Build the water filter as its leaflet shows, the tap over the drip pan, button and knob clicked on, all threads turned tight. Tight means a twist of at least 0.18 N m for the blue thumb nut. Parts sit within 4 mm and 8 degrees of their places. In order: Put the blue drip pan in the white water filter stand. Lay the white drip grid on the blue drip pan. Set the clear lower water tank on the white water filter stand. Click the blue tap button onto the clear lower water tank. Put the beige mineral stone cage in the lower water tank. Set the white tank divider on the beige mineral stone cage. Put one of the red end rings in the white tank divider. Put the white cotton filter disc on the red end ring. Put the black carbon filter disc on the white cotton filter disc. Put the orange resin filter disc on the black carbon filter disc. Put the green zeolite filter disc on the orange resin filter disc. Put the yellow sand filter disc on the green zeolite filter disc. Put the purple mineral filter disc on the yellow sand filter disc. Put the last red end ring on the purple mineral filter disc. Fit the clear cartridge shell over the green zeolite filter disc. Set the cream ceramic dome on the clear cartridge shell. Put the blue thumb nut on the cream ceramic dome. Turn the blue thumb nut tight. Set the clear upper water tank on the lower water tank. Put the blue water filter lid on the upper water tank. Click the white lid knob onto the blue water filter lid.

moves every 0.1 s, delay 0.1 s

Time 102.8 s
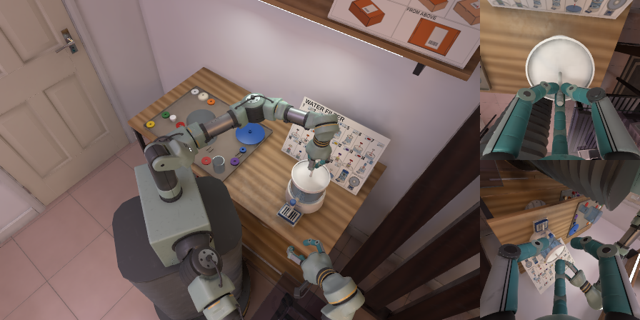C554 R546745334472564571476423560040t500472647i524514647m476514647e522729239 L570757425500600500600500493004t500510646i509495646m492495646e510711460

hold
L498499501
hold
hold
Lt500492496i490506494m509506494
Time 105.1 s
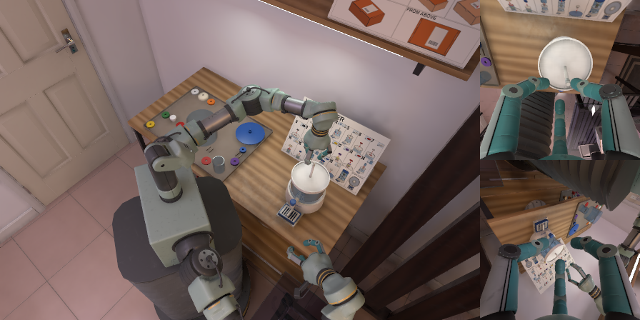C554 R546745334471564571476423560040t500472647i524514647m476514647e522729239 L566744429500600501600500493039t500528646i524486646m476486646e507703462

L447511544e461518553
L446516544
L446517543499499501500
L447517543
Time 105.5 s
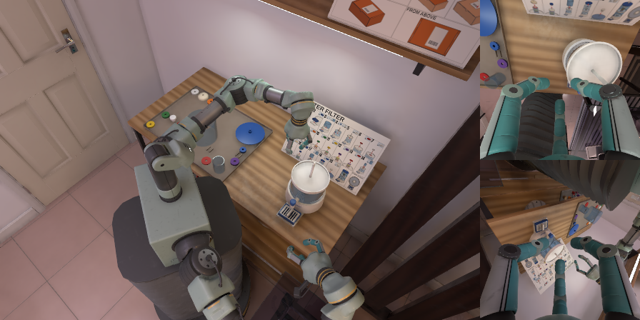C554 R546745334471564571476423560040t500472647i524514647m476514647e522729239 L549748443501600500600499494039t500528646i524486646m476486646e494706479

L446517543500498501500
L446517543
L446517543
L447517543500499500500
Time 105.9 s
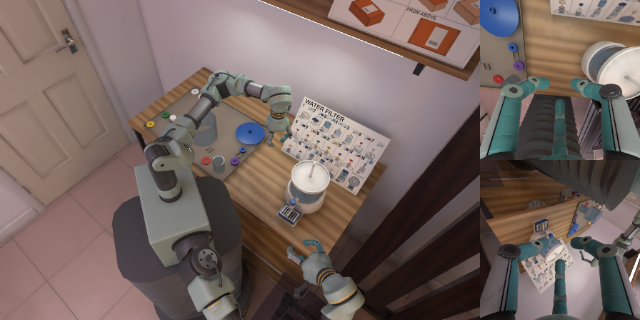C554 R546745334472564571476423560040t500472647i524514647m476514647e522729239 L531754457501600500600499495039t500528646i524486646m476486646e477712493

L447517544
L447517543500499500500
L446517543
L446517543500498501500
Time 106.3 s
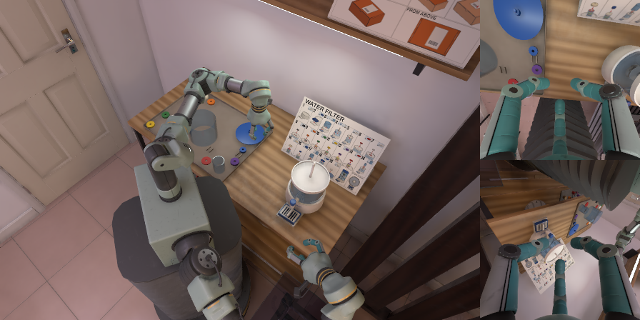C554 R546745334472564571476423560040t500472647i524514647m476514647e522729239 L514760471501600500600499496039t500528646i524486646m476486646e456716503

L447517543
L447517542
L446517541500499500500
L444517537
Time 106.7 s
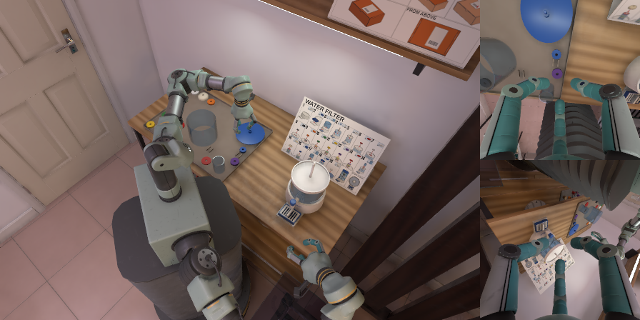C554 R546745334472564571476423560040t500472647i524514647m476514647e523730239 L496766485500600500600500498039t500528646i524486646m476486646e433720506

L440518529500499500500
L437518517
L434518506500498501500
L440518498
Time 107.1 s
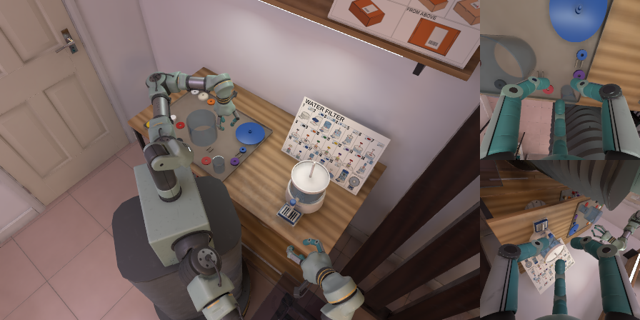C554 R546745334472564571476423560040t500472647i524514647m476514647e523730239 L477772495500600500600500499039t500528646i524486646m476486646e410722504

L452518495
L469516495
hold
hold
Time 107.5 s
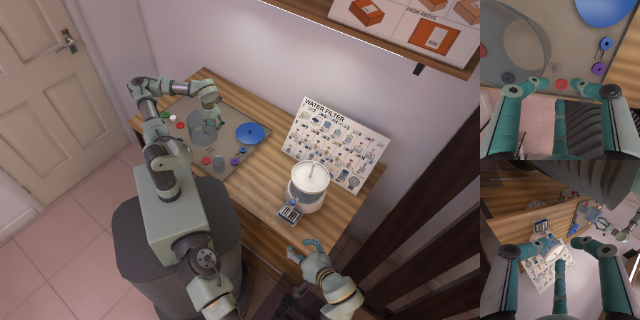C554 R546745334472564571476423560040t500472647i524514647m476514647e523730239 L461778493500600500600500500039t500528646i524486646m476486646e392722498

L499500499
hold
hold
hold
hold
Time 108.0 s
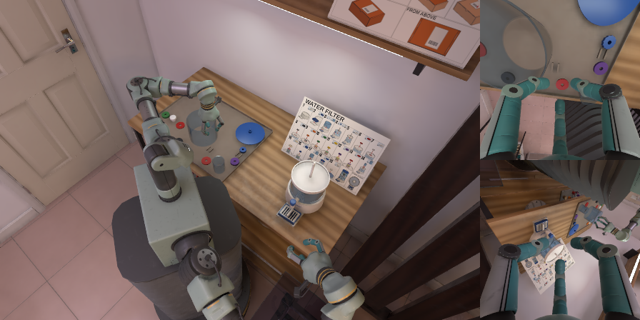C554 R546745334472564571476423560040t500472647i524514647m476514647e523730239 L461779493500600500600500500039t500528646i524486646m476486646e391722497

hold
L500499499
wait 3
B499499500
B493493500
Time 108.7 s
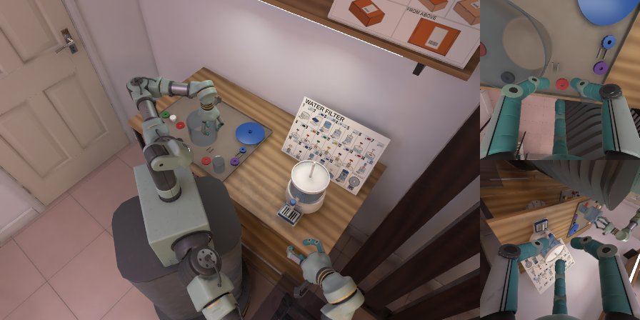C554 R546745334472564571476423560040t500472647i524514647m476514647e523730239 L461779493500600500600500500039t500528646i524486646m476486646e391722497

B483482500
L498497497 B474471500
B469465500
B471468500
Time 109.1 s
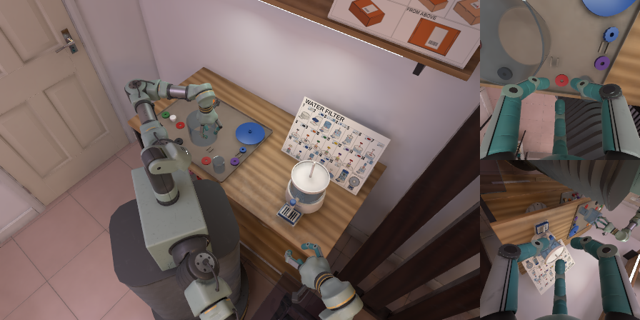C554 R543745328471565571476424560040t500472647i524514647m476514647e519729231 L458780487499600499600501500039t500528646i524486646m476486646e388722489

B480478500
hold
L504505510499500500500
hold
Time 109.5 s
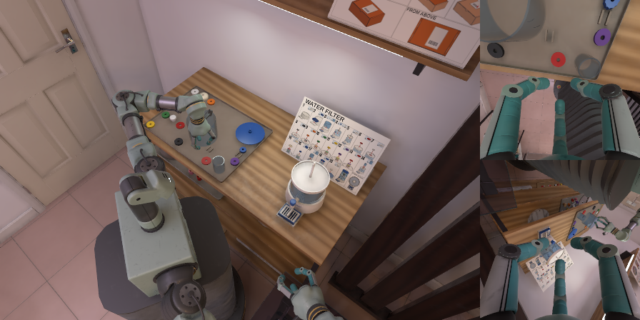C554 R537745312472564572476423559040t500472647i524514647m476514647e515730220 L453777471500600501600500500039t500528646i524486646m476486646e384722478

L500500502
hold
hold
hold
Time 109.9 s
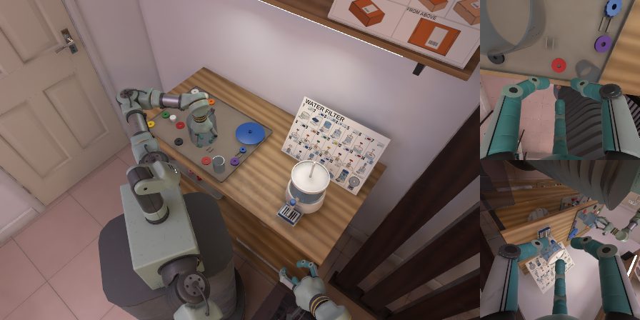C554 R539745316471565571476424560040t500472647i524514647m476514647e515730220 L454779475500600499600500500039t500528646i524486646m476486646e383722478

hold
hold
hold
hold
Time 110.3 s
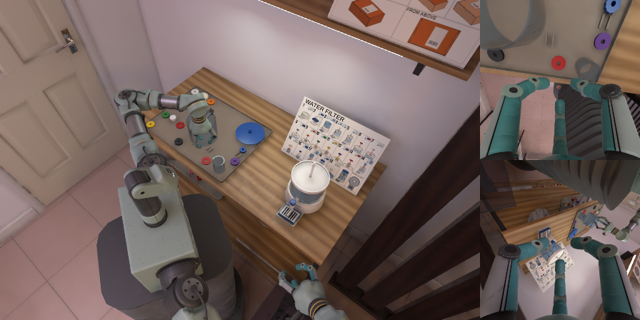C554 R539745315472564571476423560040t500472647i524514647m476514647e515730220 L454779474500600500600500500039t500528646i524486646m476486646e384722478

hold
L498512499
L498529500
L497548501
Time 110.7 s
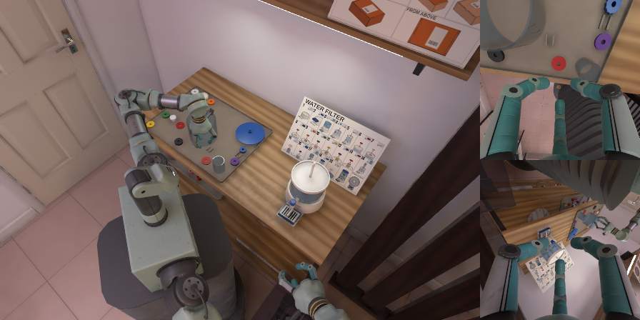C554 R538745315472564571476423560040t500472647i524514647m476514647e515730220 L454779474500600500600500500039t500528646i524486646m476486646e383722478

L497559501
L497562501
L497560500
L498549500
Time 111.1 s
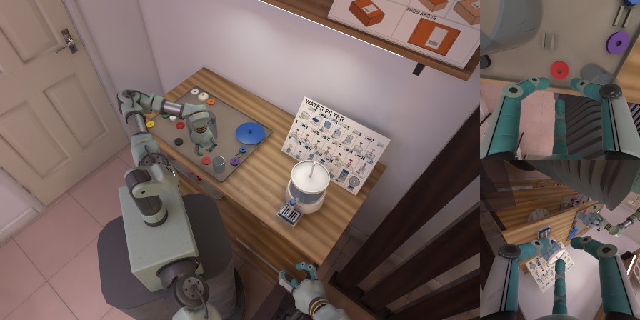C554 R539745315472564571476424560040t500472647i524514647m476514647e515730220 L453797474500600500600500500039t500528646i524486646m476486646e385722479

L498537499
L499524499
L499516499
L499509499
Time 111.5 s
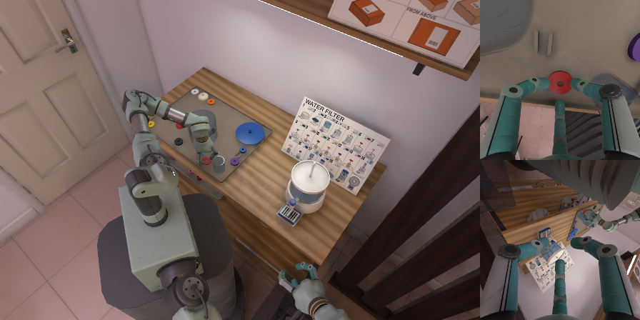C554 R539745315472564571476424560040t500472647i524514647m476514647e515730220 L453812474500600500600500500039t500528646i524486646m476486646e389724480

L499504500
hold
hold
Lt500497500i497501500m503502500
Lt500496500i496502500m504502500
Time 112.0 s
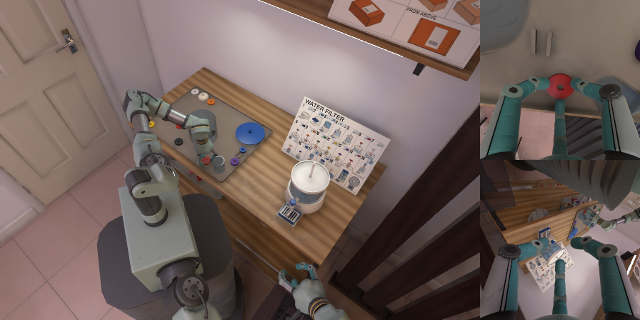C554 R539745315472564571476424560040t500472647i524514647m476514647e515730220 L452814474500600500600500500039t500528646i524487646m476486646e390724481

Lm504502500
Lt500496500i496502500m504502500
Lt500501500i496503500m504502500
Lt500499500i499501500m500501500
Lt500497499i495503498m504503498
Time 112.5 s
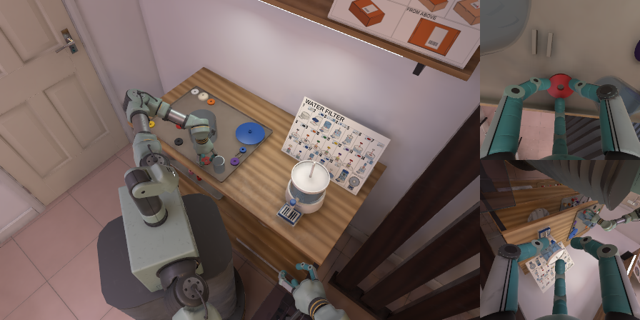C554 R539745315472564571476423560040t500472647i524514647m476514647e515730220 L452814475500600500600500500034t500525647i522488647m479488647e389724481

Lt500493498i491505496m508505496
L500498499t500491496i488507494m511507494
L500484499
L501467499
L504448498m512506495
L509438495
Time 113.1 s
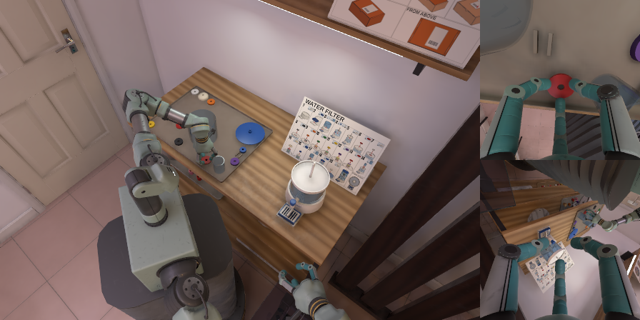C554 R539745315472564571476424560040t500472647i524514647m476514647e515730220 L453810475500600500600500500033t500525646i522488647m479489646e388724480

L524440488
L539448482
L553459476
L559465474
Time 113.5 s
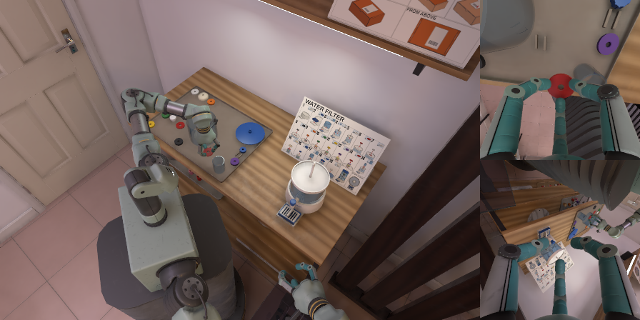C554 R538745315472564571476424560040t500472647i524514647m476514647e515730220 L459791472500600500600500500033t500525646i522488647m479488647e390723481

Re501500500 L561469473e574500516
L561469472e576495511
L561469472e576491506
L561469472e578490500
